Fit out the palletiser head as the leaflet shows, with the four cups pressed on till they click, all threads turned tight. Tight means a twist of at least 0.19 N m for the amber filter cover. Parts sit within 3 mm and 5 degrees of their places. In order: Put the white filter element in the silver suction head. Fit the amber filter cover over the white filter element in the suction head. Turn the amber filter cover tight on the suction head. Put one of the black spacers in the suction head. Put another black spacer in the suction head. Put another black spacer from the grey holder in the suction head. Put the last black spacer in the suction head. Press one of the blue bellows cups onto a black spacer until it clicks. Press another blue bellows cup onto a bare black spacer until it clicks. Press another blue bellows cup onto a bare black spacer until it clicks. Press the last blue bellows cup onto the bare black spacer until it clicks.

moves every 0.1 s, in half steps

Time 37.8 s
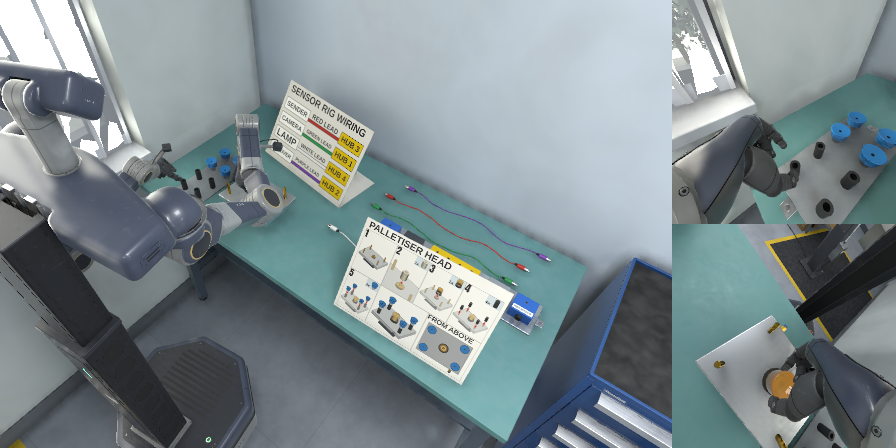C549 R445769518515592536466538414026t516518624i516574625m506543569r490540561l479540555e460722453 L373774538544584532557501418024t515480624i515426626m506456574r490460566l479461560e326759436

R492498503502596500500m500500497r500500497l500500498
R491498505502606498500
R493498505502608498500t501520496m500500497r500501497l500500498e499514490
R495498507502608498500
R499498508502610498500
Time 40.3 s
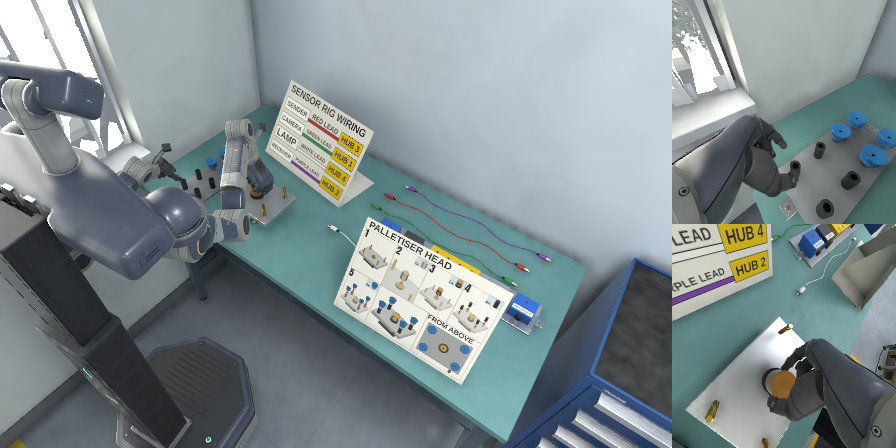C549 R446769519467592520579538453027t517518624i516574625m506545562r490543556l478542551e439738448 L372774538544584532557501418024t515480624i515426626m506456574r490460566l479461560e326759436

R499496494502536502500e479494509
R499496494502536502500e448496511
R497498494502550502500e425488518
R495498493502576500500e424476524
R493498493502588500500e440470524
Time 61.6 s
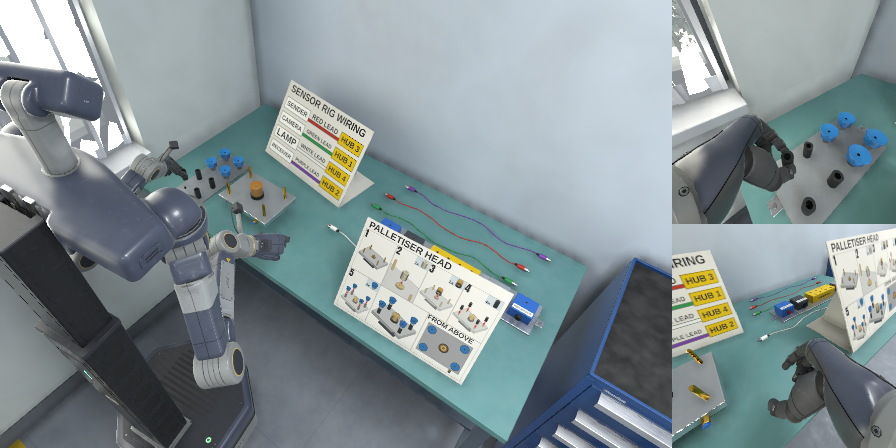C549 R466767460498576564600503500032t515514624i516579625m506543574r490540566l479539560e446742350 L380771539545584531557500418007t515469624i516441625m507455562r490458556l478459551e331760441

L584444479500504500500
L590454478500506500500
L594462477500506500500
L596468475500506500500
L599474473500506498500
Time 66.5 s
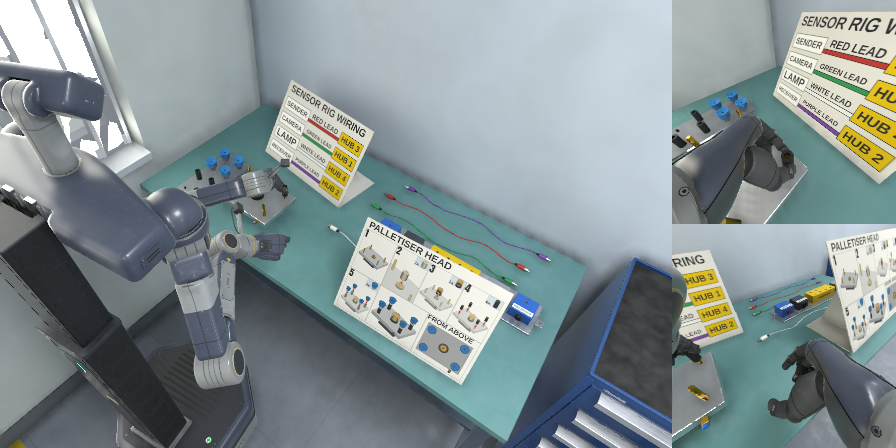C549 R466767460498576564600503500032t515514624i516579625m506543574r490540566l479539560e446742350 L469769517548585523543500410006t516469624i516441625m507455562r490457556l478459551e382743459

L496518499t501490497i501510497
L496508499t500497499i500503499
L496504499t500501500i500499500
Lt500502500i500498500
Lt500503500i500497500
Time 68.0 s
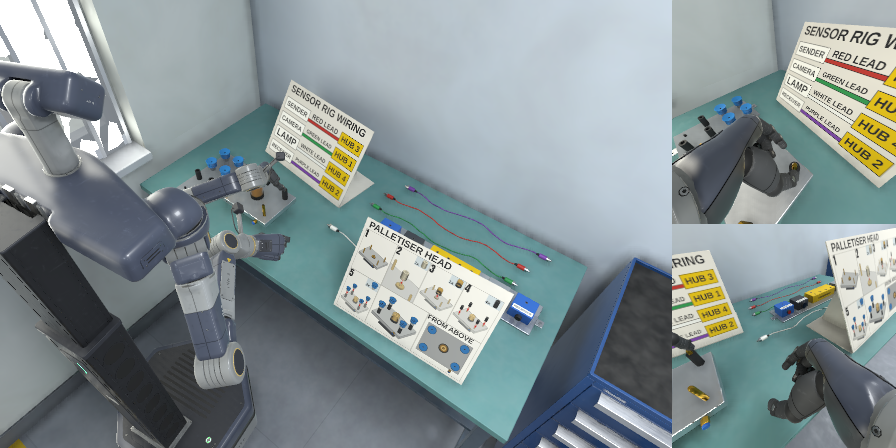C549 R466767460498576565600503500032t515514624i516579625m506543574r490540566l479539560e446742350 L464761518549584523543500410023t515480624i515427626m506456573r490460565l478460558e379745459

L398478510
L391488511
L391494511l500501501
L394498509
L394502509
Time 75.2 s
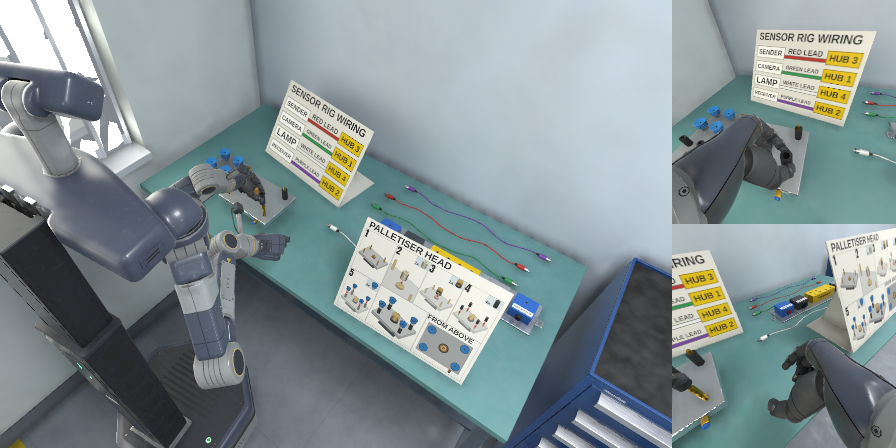C549 R466767460498576564600503500032t515514624i516579625m506543574r490540566l479539560e446742350 L453757496554584497495500400006t515468624i515439625m507455563r490457556l478459551e360756453

L498506502
L498508502
L498510500
L498510500
L498510498
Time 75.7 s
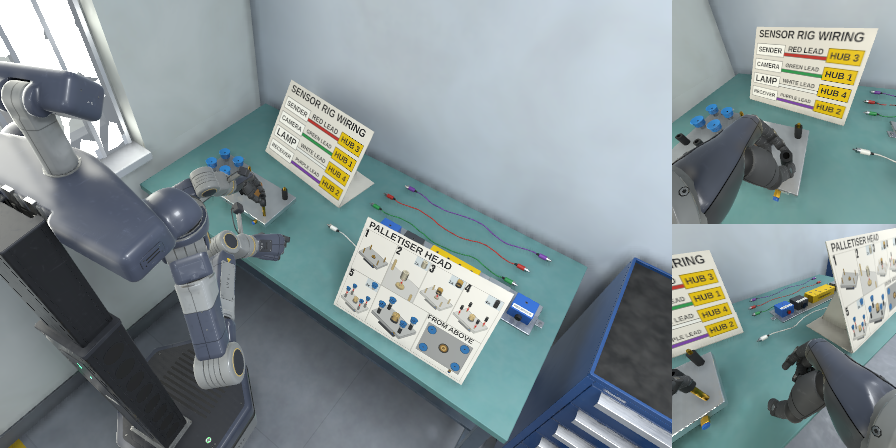C549 R466767460498576564600503500032t515514624i516579625m506543574r490540566l479539560e446742350 L454759497555584497495500400006t515468624i515439625m507455563r490457556l478459551e358757453

L498510500
L498510500
L496508499
hold
hold
hold
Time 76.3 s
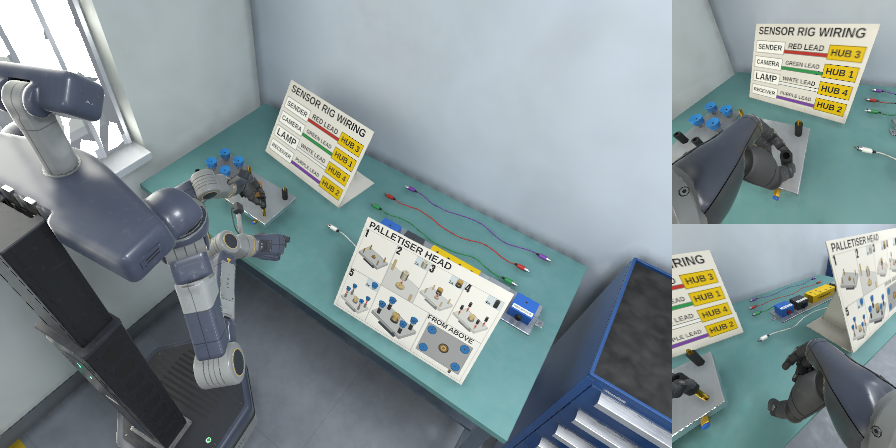C549 R466767460498576564600503500032t515514624i516579625m506543574r490540566l479539560e446742350 L453762497554584497495500400006t515468624i515439625m507455563r490457556l478459551e357757453

L498516498
L498532498
L498538500
L496536499
L496528499
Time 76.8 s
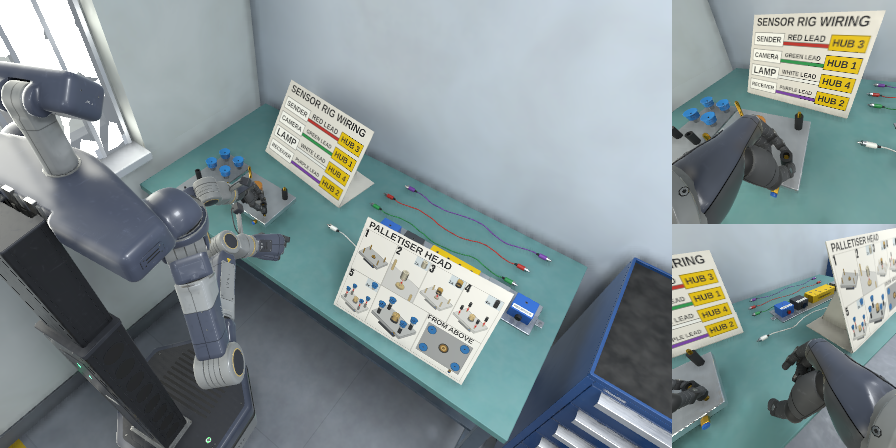C549 R466767460498576564600503500032t515514624i516579625m506543574r490540566l479539560e446742350 L453769497554584497495500400006t515468624i515439625m507455563r490457556l478459551e354758452

L498518500t502490497i501510497
L498510500t501496499i501503499
Lt500501500i500499500
Lt500502500i500498500
Lt500503500i500497500
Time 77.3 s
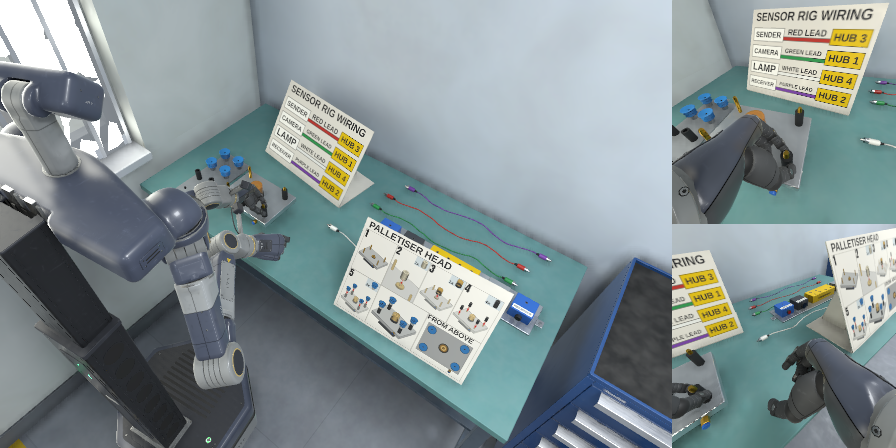C549 R466767460498576564600503500032t515514624i516579625m506543574r490540566l479539560e446742350 L454772497555584497495500400009t515470624i516437625m507455563r490457556l478459551e353758451

Lt500504500i500496500
Lt500505500i500494500m500502503r500502504l500501501
Lm500501503r500501504l501502505
Lm500501508r500502507l500501504
L498492500t500505500i500495500m500501507l500501503
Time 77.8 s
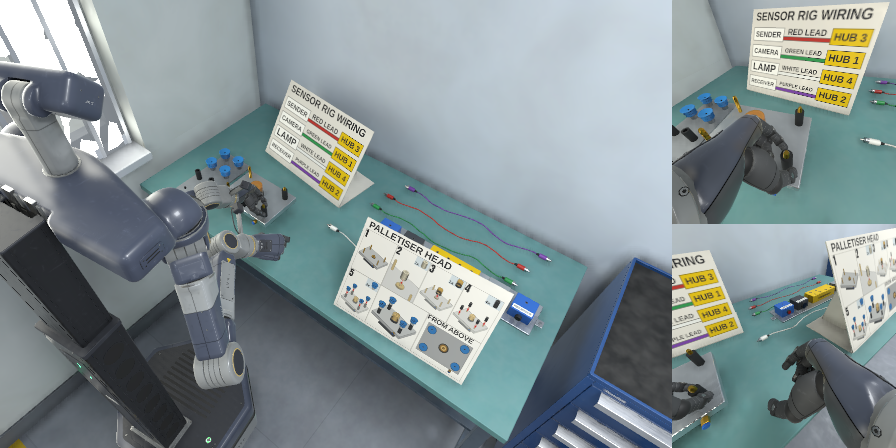C549 R466767460498576565600503500032t515514624i516579625m506543574r490540566l479539560e446742350 L454772497554584497495500400016t515475624i516431625m507456568r490459561l478460555e353758451

L498480500t500505500m500500507r500500504l500500502
L494462501500498500500m500501503r500500502
L487442504m500499502r500500502l501500502
L469438518500496500500
L440454538500490500500m500499501r500500502l500500502
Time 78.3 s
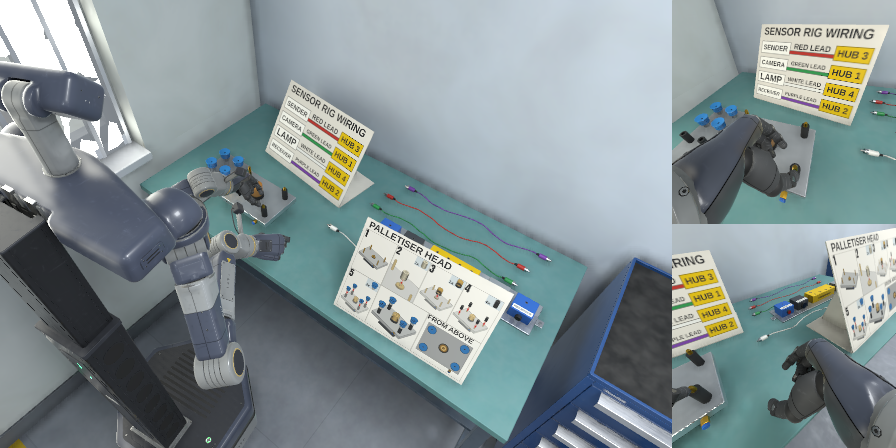C549 R466767460498576565600503500032t515514624i516579625m506543574r490540566l479539560e446742350 L449760500555584499498500400023t515479624i516427625m507456573r490459565l479460558e356758453

L420472551500486498500l500500502
L413484557500486498500
L413492557500484500500
L415496557500482500500
L415498557500482500500
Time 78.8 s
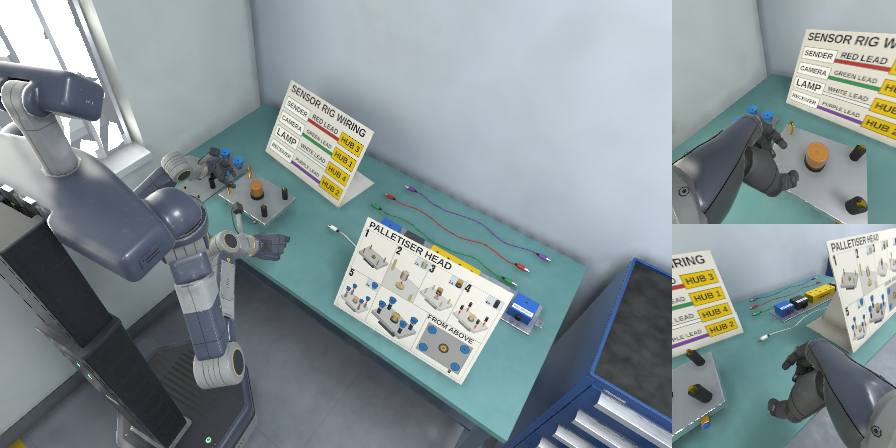C549 R466767460498576564600503500032t515514624i516579625m506543574r490540566l479539560e446742350 L426757516555583507513500401023t515480624i516427625m507456574r490459566l478460559e347760451

L415502557500480500500
L415506557502480498500
L415506559502480498500
L415508559500482500500
L417512557500482500500
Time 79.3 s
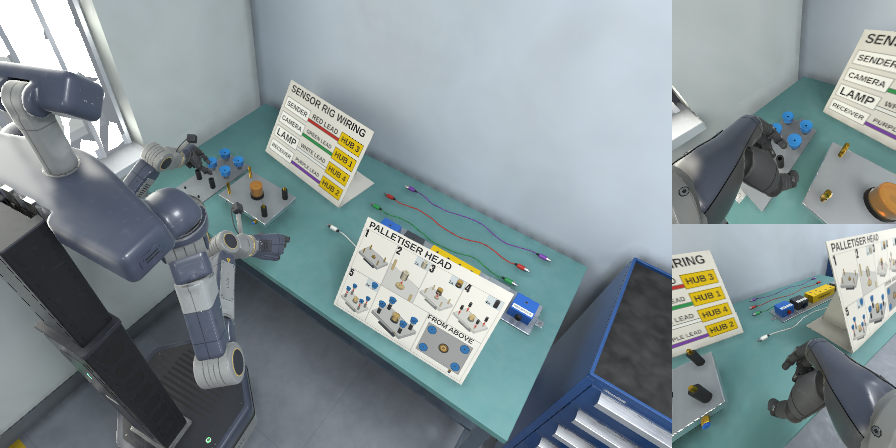C549 R466767460498576564600503500032t515514624i516579625m506543574r490540566l479539560e446742350 L402759533553583517531500405023t515480624i516427625m507456574r490459566l478460559e341760449

L419516557500482498500
L419522559500482500500
L426528556502484500500
L436534552502486500500
L456540540500490500500
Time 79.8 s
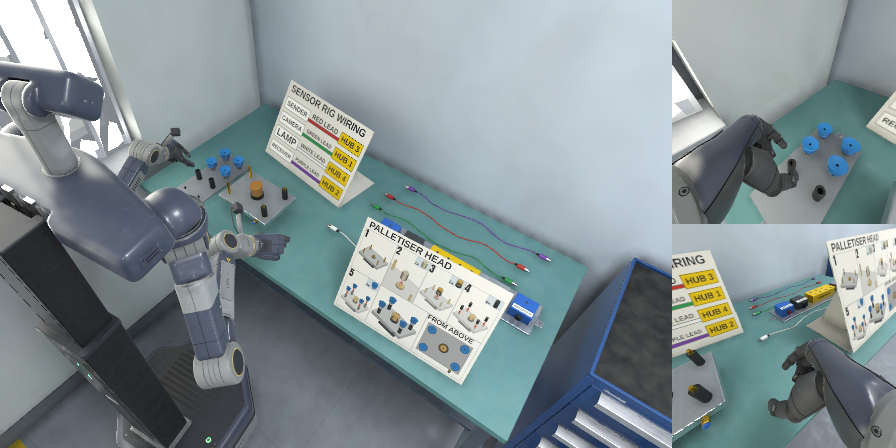C549 R466767460498576564600503500032t515514624i516579625m506543574r490540566l479539560e446742350 L383767549550583525544500410023t515480624i516427625m507456574r490459566l478460559e339760448

L480544526500494498500
L498540514
L503530506502498500500
L504516501
L500506498
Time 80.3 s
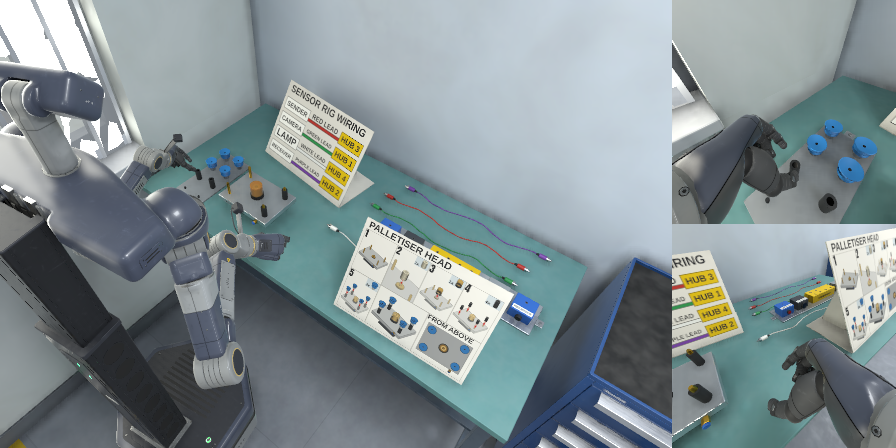C549 R466767460498576564600503500032t515514624i516579625m506543574r490540566l479539560e446742350 L382775552550582526546500411023t515480624i516427625m507456574r490459566l478460559e338761447

hold
hold
L504512501
L510526501t500496500i499504500
L514538502t500497500i500503500
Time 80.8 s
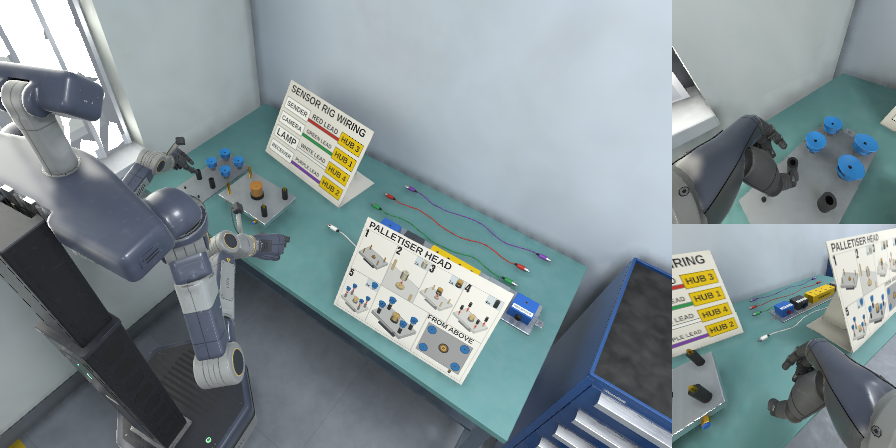C549 R466767460498576564600503500032t515514624i516579625m506543574r490540566l479539560e446742350 L384779552550582526546500411021t515478624i515429625m507456574r490459566l478460559e338761447

L514544504t500492499i500508499m500500498r500500498l500500498
L510536503t500496500i500505500m499500500r500501500l500501500
L504520501i500504500
L500508500t500498501i500503501
Lt500497500i500505500m500500501
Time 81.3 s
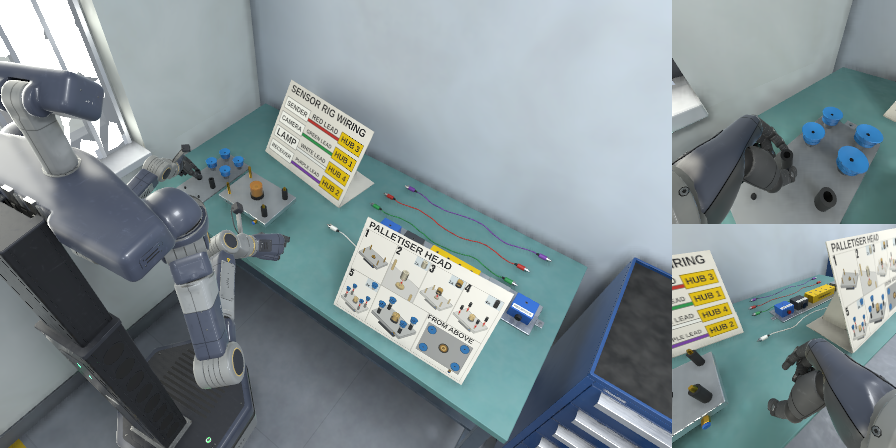C549 R466767460498576564600503500032t515514624i516579625m506543574r490540566l479539560e446742350 L386786553550582526546500411012t515473624i515435626m506456574r490460566l478461559e338761446

Lt500496500i500505500
Lt500495500i501507500
hold
Lt500499500i500503499
Lt501493498i501508497m500500499r500499498l501499499
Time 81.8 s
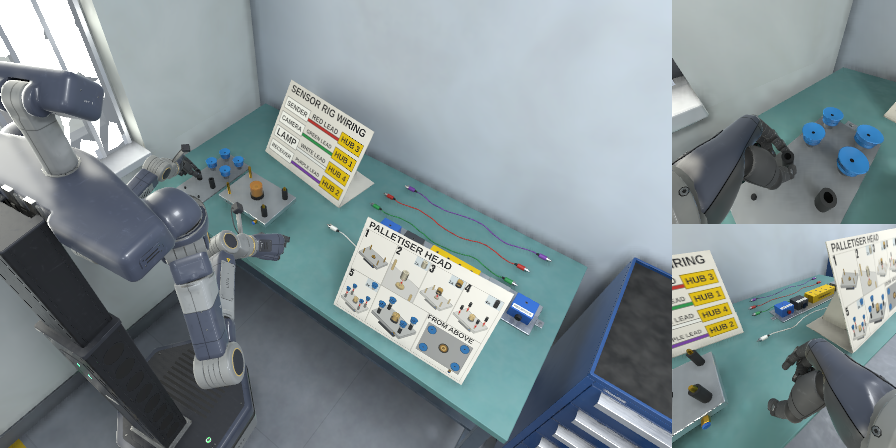C549 R466767460498576564600503500032t515514624i516579625m506543574r490540566l479539560e446742350 L386786553550582526546500411008t515470625i516440626m506456574r490460566l478462559e338761446

L498500498t501488496i502512495m500500497r500500497l501499497
Lt501485495i502513495
Lt501484495i502514495m500500497r500500497
Lm500500497r500500497l501500498
L500500498m500500497l501500498
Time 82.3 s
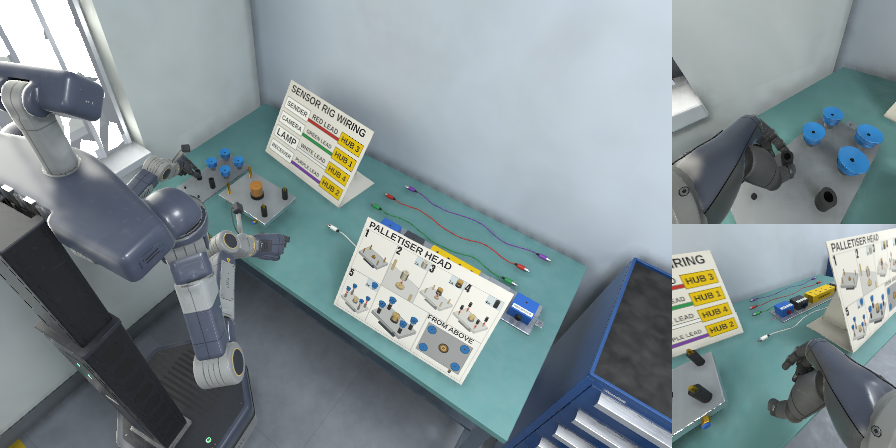C549 R466767460498576564600503500032t515514624i516579625m506543574r490540566l479539560e446742350 L386786553550582526546500411006t515469624i516441625m506456570r490460562l479461556e338761446

Lt502486496m500500497r500500497l500500498
Lm500500497l500500498
hold
Lm500500497r500499497l500499498
L498492498
L498480498m500500497
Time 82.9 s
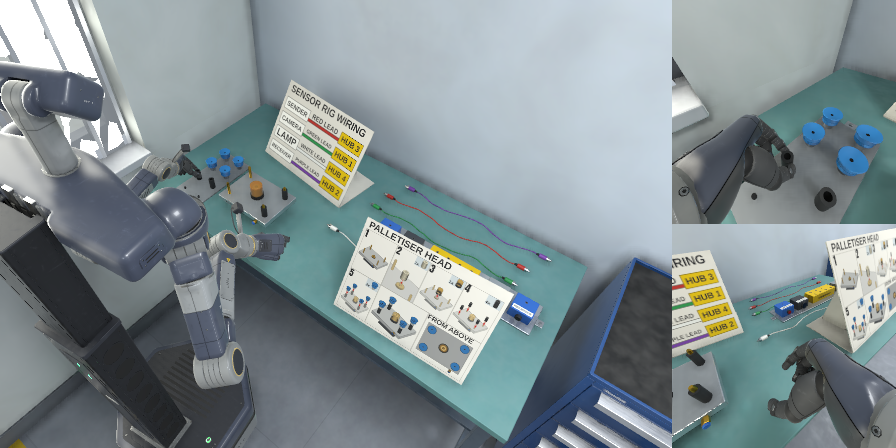C549 R466767460498576564600503500032t515514624i516579625m506543574r490540566l479539560e446742350 L386785553550582526546500411006t515469624i516440625m506456565r490459557l479460552e338761446

L500462498500502500500
L502442498500506500500m500499498r499499499l500499499
L512428498500514500500
L531420494500524500500
L548426490500532500500r500498499
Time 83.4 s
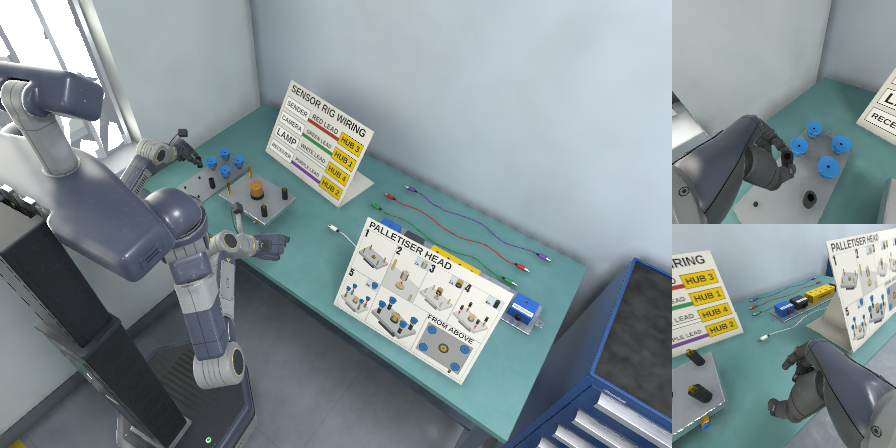C549 R466767460498576564600503500032t515514624i516579625m506543574r490540566l479539560e446742350 L391767552553582519533500406006t515469624i516441625m506455563r490458556l478459551e342760451

L558440490500534500500
L562452488500536500500
L564462489500536500500
L564468489500534500500
L566472487500534500500e536484531
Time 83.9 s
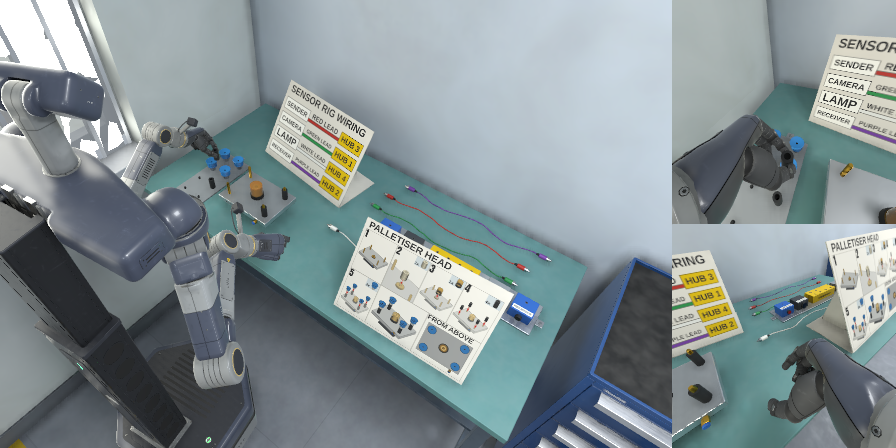C549 R466767460498576564600503500032t515514624i516579625m506543574r490540566l479539560e446742350 L409756549556583500500500400006t515469624i516441625m506455563r490457556l478458551e351757461

L571478486500534500500
L575482484500534500500
L575488486498534500500
L573492486498530498500
L564498487500524498500
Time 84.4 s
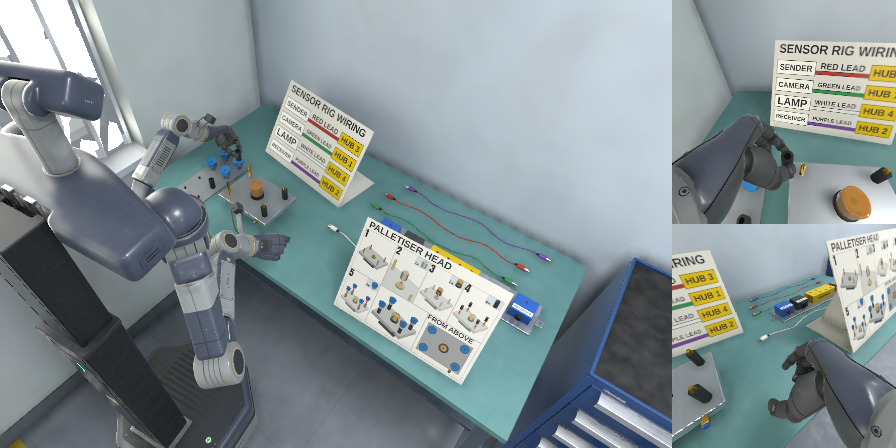C549 R466767460498576564600503500032t515514624i516579625m506543574r490540566l479539560e446742350 L430753544554583482470499405006t515469624i516441625m506455563r490457556l478458551e360752470

L554506487502518498500
L536512491500512500500
L515516494500506500500t503485496
L502512498
hold
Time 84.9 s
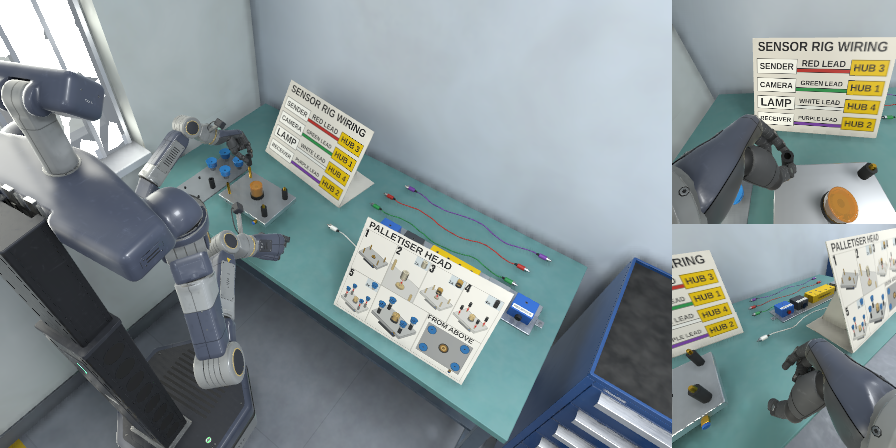C549 R466767460498576564600503500032t515514624i516579625m506543574r490540566l479539560e446742350 L437756543552583479462500407006t516469624i516440625m506455563r490457556l478458551e362751471

L498500500
hold
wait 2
L496502499
L496506499500502498500
L498510500
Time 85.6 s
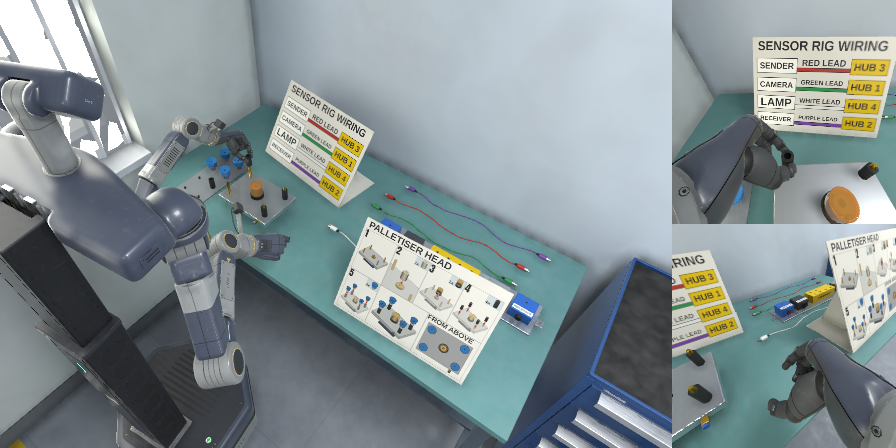C549 R466767460498576564600503500032t515514624i516579625m506543574r490540566l479539560e446742350 L437757543552582479462500408006t516468624i516440625m506455563r490457556l478458551e362751471

L498510498
L498510498
L498510498
L498510500
L498510500
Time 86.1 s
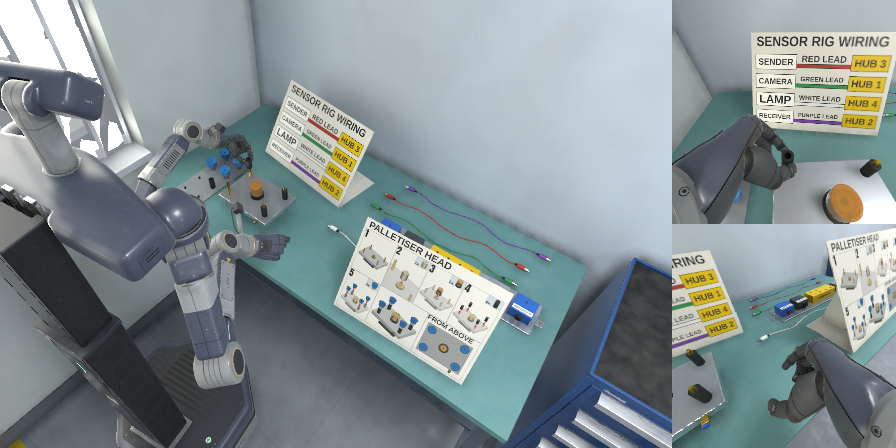C549 R466767460498576564600503500032t515514624i516579625m506543574r490540566l479539560e446742350 L437760543552582478462500408006t516468624i516440625m506455563r490457556l478458551e361752470

L498508500
L498504498
Lt500485495
hold
hold
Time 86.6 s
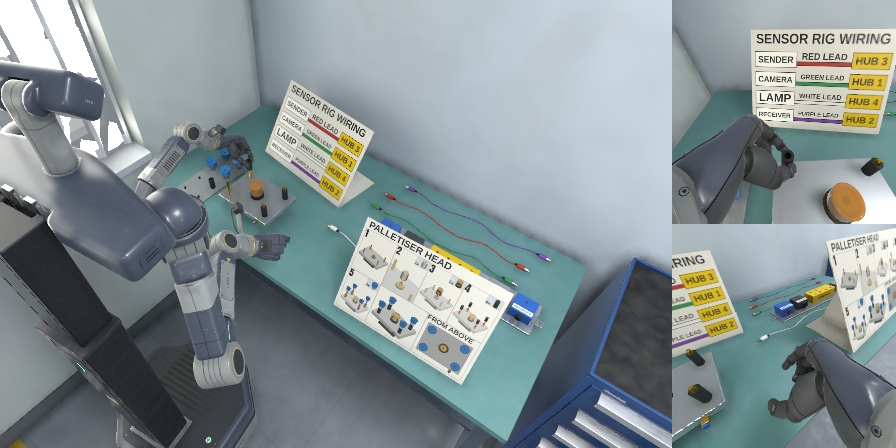C549 R466767460498576564600503500032t515514624i516579625m506543574r490540566l479539560e446742350 L437762543552582478462500408006t516468624i516440625m506455563r490457556l478458551e361752470

L498516500
L498532500
L496538499
L498536500
L498528500
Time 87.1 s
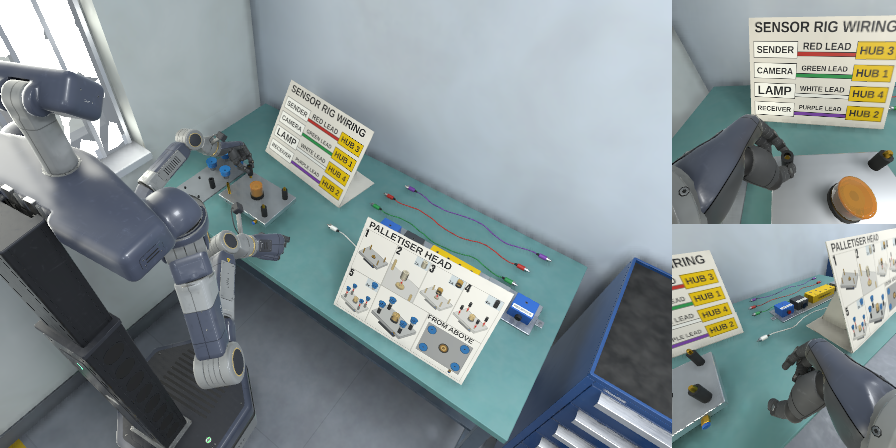C549 R466767460498576564600503500032t515514624i516579625m506543574r490540566l479539560e446742350 L437769543552582478462500408006t515469624i516441625m506455563r490457556l478458551e359753468

L498520498t501489497i501511497
L498510498t500496499i500504499
L498504500t500501500i500499500
Lt500502500i500498500
Lt500503500i500497500
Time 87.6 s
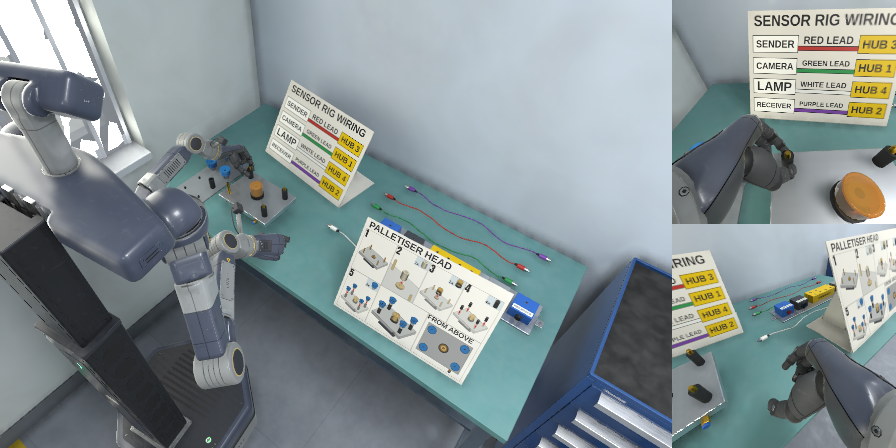C549 R466767460498576565600503500032t515514624i516579625m506543574r490540566l479539560e446742350 L437772543553582478462500408009t516470624i516439626m506455563r490457556l478458551e358754467

Lt500504500i500496500
Lt500506500i500493500m500502503r500502504l500500503
Lt500503500m500501503r500501503l500501503
L498492498t500504500i500494500m500501507r500502507l501502506
L498480498t500504500i500494500m500500506r500500504l500501503
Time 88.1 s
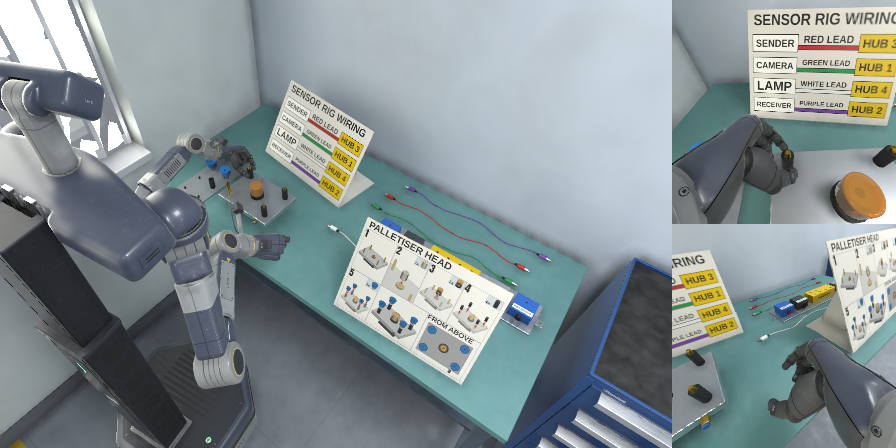C549 R466767460498576564600503500032t515514624i516579625m506543574r490540566l479539560e446742350 L437772543552582478462500408017t515476624i516431626m506456566r490458560l478460554e358754467

L492466499502498500500m500500506r500500504l500500503
L480454497500492500500m500500502r500500502l500500502
L458456494500484500500m500500503r500500502
L430472494500474500500
L414490494500468500500r500500502l500500501
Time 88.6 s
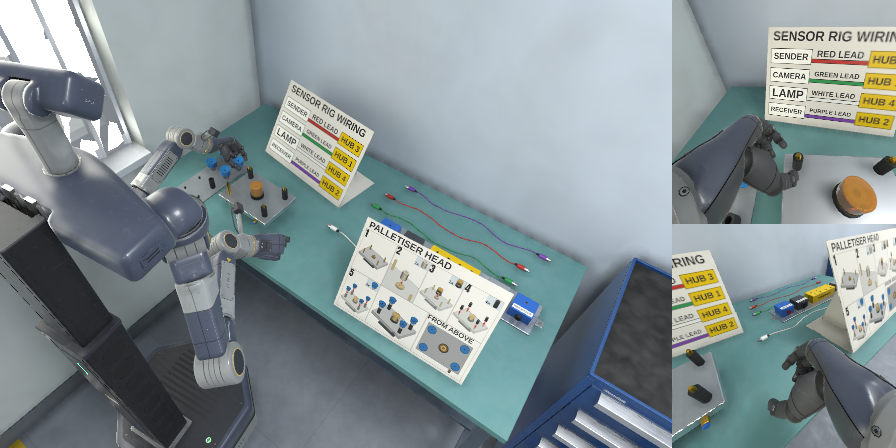C549 R466767460498576564600503500032t515514624i516579625m506543574r490540566l479539560e446742350 L428763542555582485474501404023t515479624i516426626m506456573r490459564l478460558e355755464

L414500494500466500500m500500501r500501501
L418506493500466500500r500501501
L422510495500466502500r500501501
L426516496500466502500l501501501
L428524494500468500500
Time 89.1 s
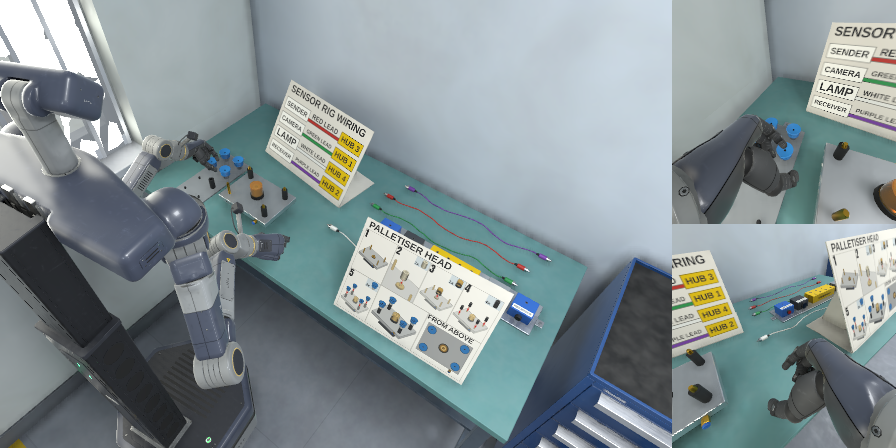C549 R466767460498576564600503500032t515514624i516579625m506543574r490540566l479539560e446742350 L406765542556583504506501400023t515479624i516426626m506456574r490460566l478460559e344760452

L440530496500474500500
L460536498500480500500
L480536499500486500500
L494528499
L502516500
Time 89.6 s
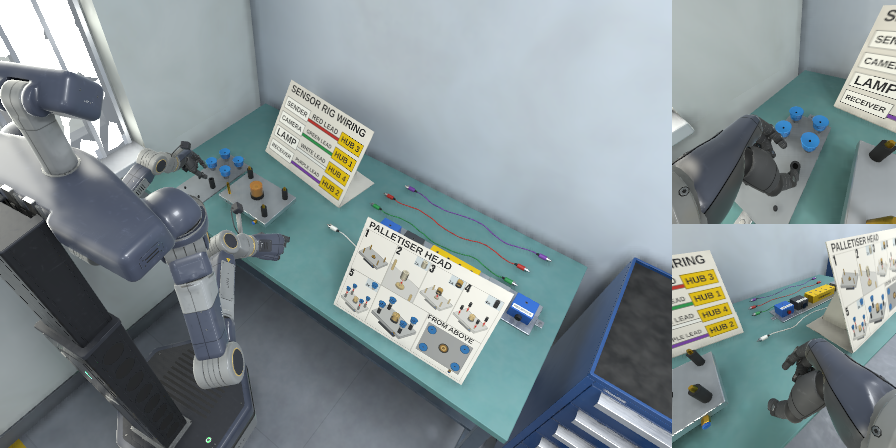C549 R466767460498576564600503500032t515514624i516579625m506543574r490540566l479539560e446742350 L396774542555583513523501403023t515479624i516426626m506456574r490460566l479461560e337760445

L502508498
hold
hold
hold
L502512500
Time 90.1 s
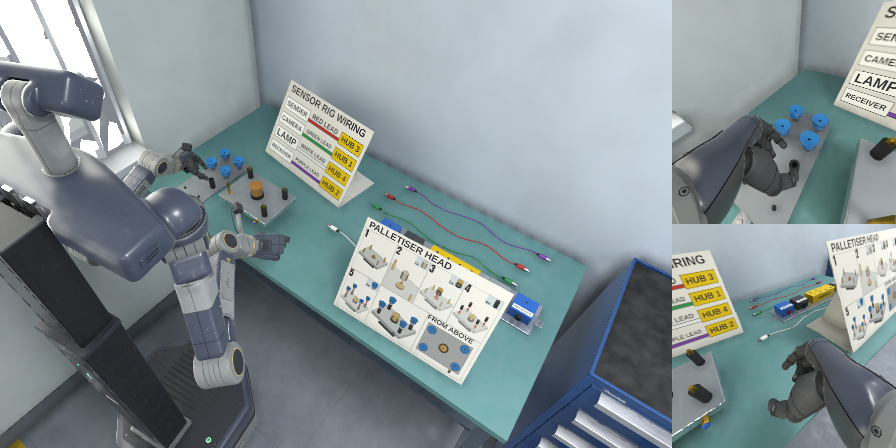C549 R466767460498576564600503500032t515514624i516579625m506543574r490540566l479539560e446742350 L397775542555583513523501403023t515479624i516426626m506456574r490460566l479461560e337760445

L508526501498500500500t500496500i500505500
L512540502i500505499r500500499
L512544502t500497500i500504500
L508536501t499496500i499505500
L504522501t499496500
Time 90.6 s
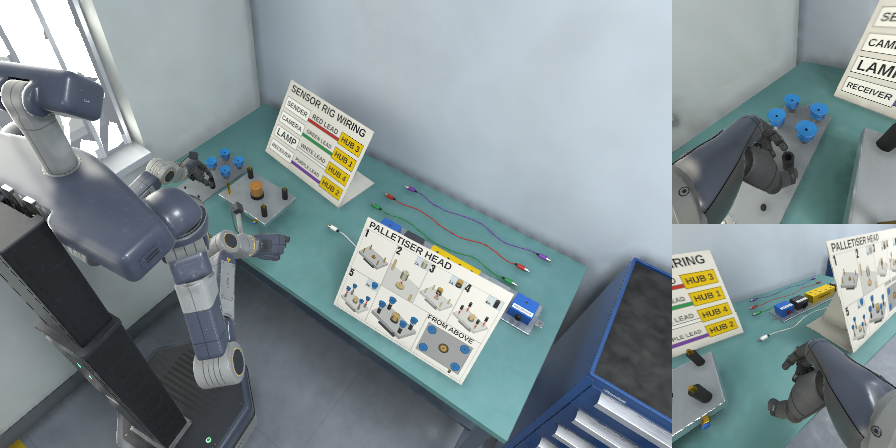C549 R466767460498576564600503500032t515514624i516579625m506543574r490540566l479539560e446742350 L400785543555583512523500403016t515475624i515432626m506456574r490460566l479461560e336760445

Lt500496500i500505500
L498502498t500496500i500506500
Lt500496500i500506500
Lt500496500i500506500
Lt500499500i500503500
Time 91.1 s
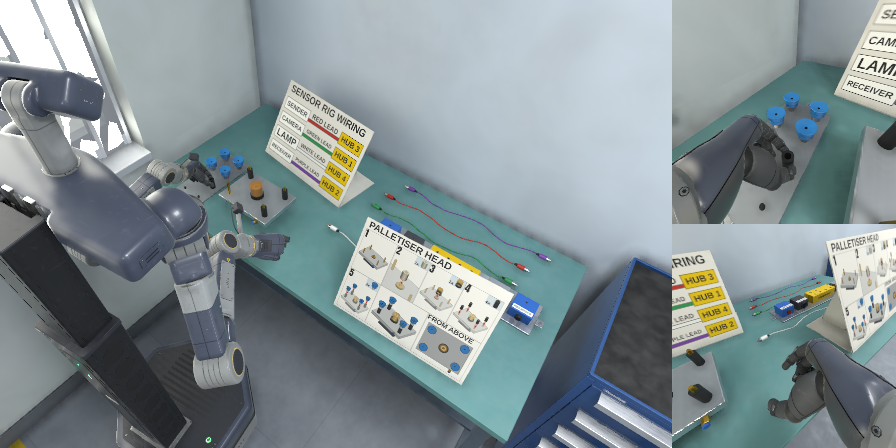C549 R466767460498576564600503500032t515514624i516579625m506543574r490540566l479539560e446742350 L400786543555583513523500403008t515470625i515438626m506456574r490460566l479461560e336760445

Lt501494498i501507497m500500499l500500499
Lt501489497i502512496m500500497r500500497l500500497
Lt502485495i503514494l501500497
L498496498i502513496m500500497r500500497
L498486498t502485496i502513496m500500497r500500497l501499497
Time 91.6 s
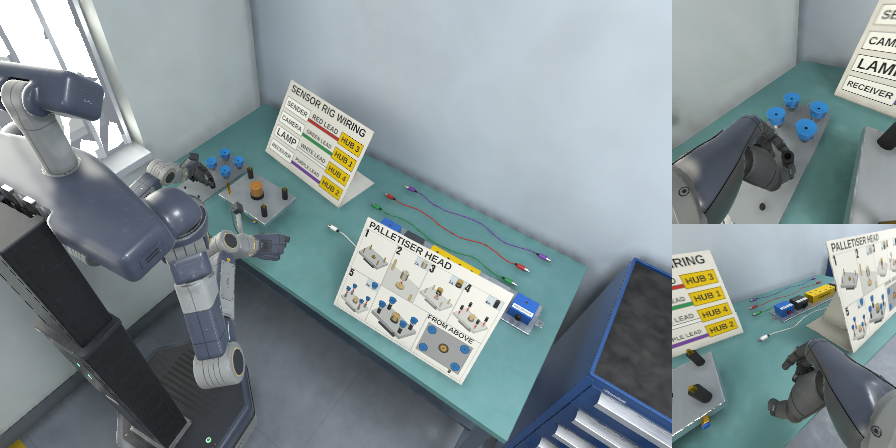C549 R466767460498576564600503500032t515514624i516579625m506543574r490540566l479539560e446742350 L400785543555583513523500403006t515469624i516440625m506456571r490460563l479461557e336760445

L500474500t502486496m500500497
L500452498i502514495m500500497r500500497
L503430494500502500500i502515495m500500497r500500497l500500498
L514418484500504500500
L528414470500504500500m500500497r500499498l500500498
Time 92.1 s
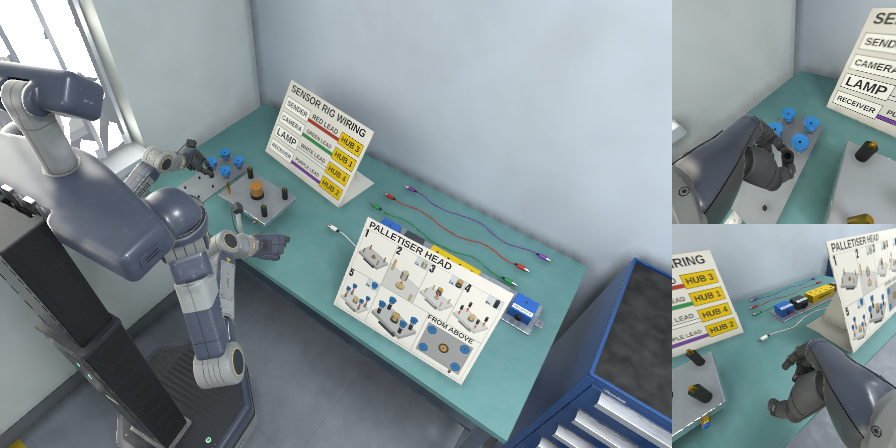C549 R466767460498576564600503500032t515514624i516579625m506543574r490540566l479539560e446742350 L402769540555583512521500402006t515469624i516440626m507456567r490460559l479460553e339760448

L543422455500504500500
L550434446500504500500
L552452443500506500500m500499498r499499499l500499499
L552466447
L545482454
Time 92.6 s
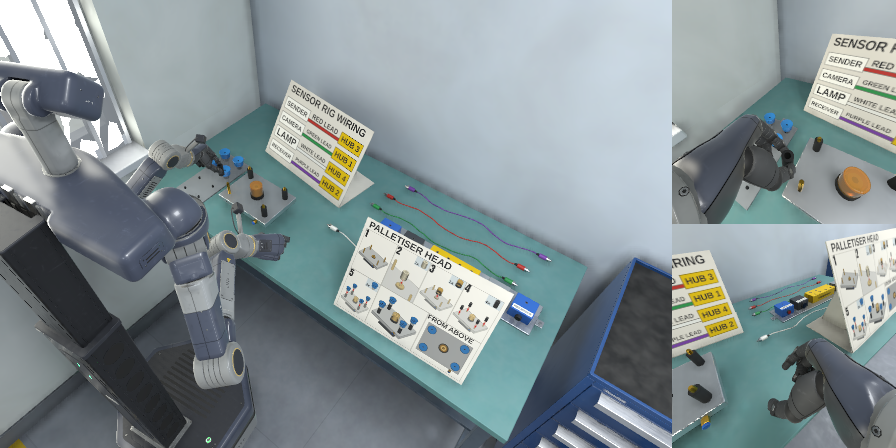C549 R466767460498576564600503500032t515514624i516579625m506543574r490540566l479539560e446742350 L416754526555583510518500402006t515469624i516440626m507455563r490459557l479459552e345760452

L534494462500502500500m500500499r500499499l500499499
L519508476
L508514489498502500500
hold
hold
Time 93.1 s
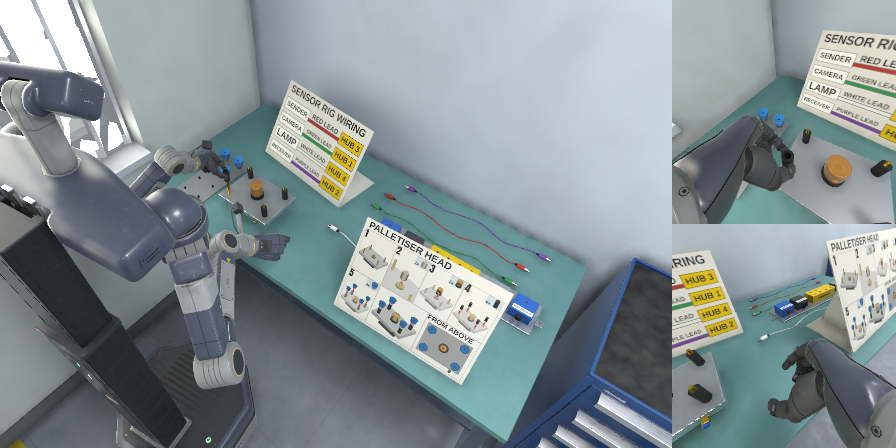C549 R466767460498576564600503500032t515514624i516579625m506543574r490540566l479539560e446742350 L421756522555583509517499401006t515469624i516440626m507455563r490458556l478458551e345760451

hold
hold
L498500500
L498502500502500500500
L498506498
L498508498
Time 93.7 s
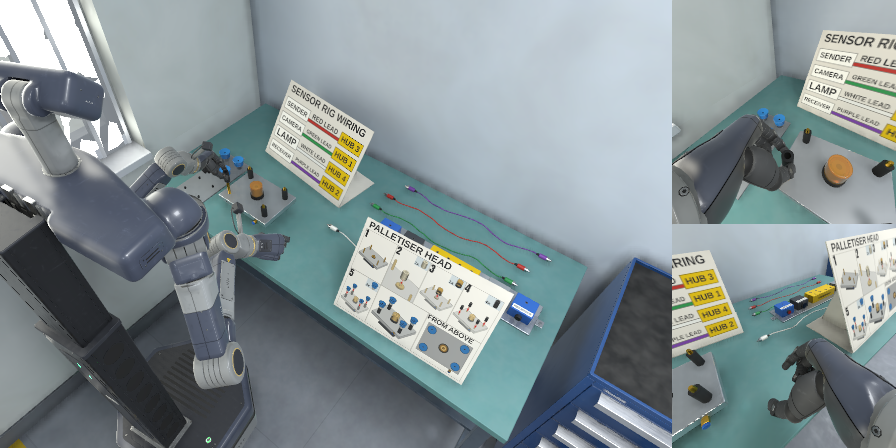C549 R466767460498576564600503500032t515514624i516579625m506543574r490540566l479539560e446742350 L421757522555583509517500401006t515469624i516440626m507455563r490458556l478458551e345760451

L498510498
L498512500
L498510500
L498510500
L498510498
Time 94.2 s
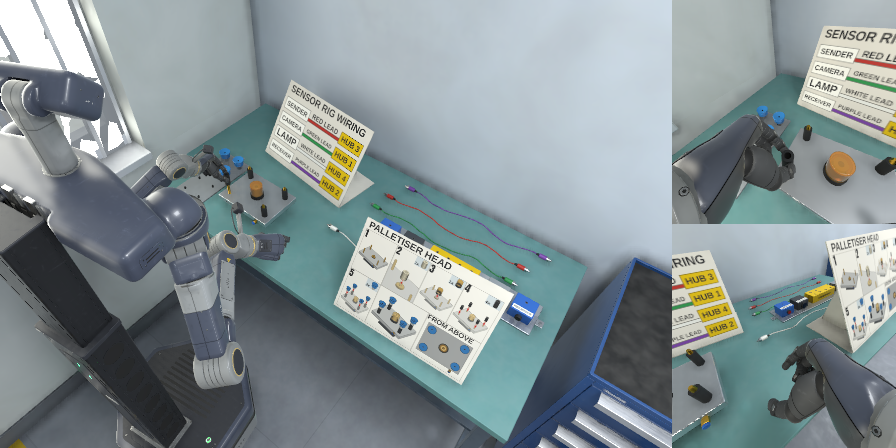C549 R466767460498576564600503500032t515514624i516579625m506543574r490540566l479539560e446742350 L421761522555583509517500401006t515469624i516440626m507455563r490458556l478458551e343760450

L498510498
hold
hold
hold
L498514500
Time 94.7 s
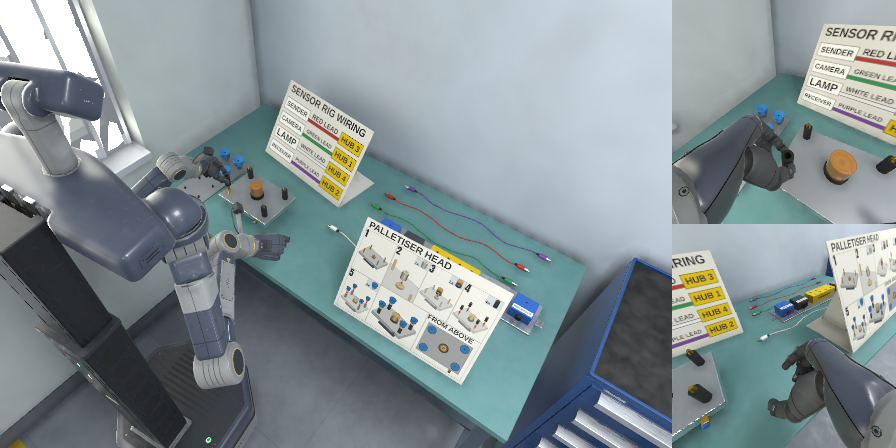C549 R466767460498576564600503500032t515514624i516579625m506543574r490540566l479539560e446742350 L421762522555583509517500401006t515469624i516440626m507455563r490458556l478458551e342760450

L498530500
L498538500
L498536498
L498530500
L498520500t503490497i502511496r500499500
